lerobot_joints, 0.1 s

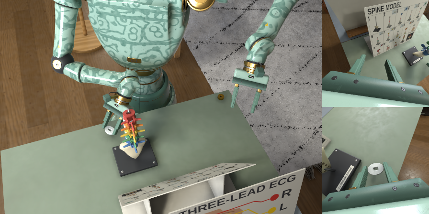R joints 40 11 -84 101 41 -133 -29, 412 -47 42, 62 -29 -73, -41 -91 0, 45. L joints 48 116 -60 134 80 -32 -141, 387 439 276, 63 -9 -77, -14 -99 -1, 57. Torso joints 324. Base. Camera 1144 300 1218, -59 -11 -80, -19 98 0
{"right_j1.pos": 40.4, "right_j2.pos": 11.3, "right_j3.pos": -83.7, "right_j4.pos": 100.7, "right_j5.pos": 40.9, "right_j6.pos": -132.9, "right_j7.pos": -29.2, "right_grip.pos": 41, "left_j1.pos": 47.6, "left_j2.pos": 115.8, "left_j3.pos": -60.1, "left_j4.pos": 134.3, "left_j5.pos": 79.7, "left_j6.pos": -32.2, "left_j7.pos": -141.0, "left_grip.pos": 52, "t1.pos": 324.2, "forward.pos": 0.0, "left.pos": 0.0, "turn_left.pos": 0.0}

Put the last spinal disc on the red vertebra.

{"right_j1.pos": 40.1, "right_j2.pos": 11.2, "right_j3.pos": -83.0, "right_j4.pos": 101.4, "right_j5.pos": 41.3, "right_j6.pos": -134.1, "right_j7.pos": -29.2, "right_grip.pos": 32, "left_j1.pos": 47.6, "left_j2.pos": 115.8, "left_j3.pos": -60.1, "left_j4.pos": 134.3, "left_j5.pos": 79.7, "left_j6.pos": -32.3, "left_j7.pos": -141.0, "left_grip.pos": 52, "t1.pos": 324.3, "forward.pos": 0.1, "left.pos": -0.1, "turn_left.pos": 0.0}
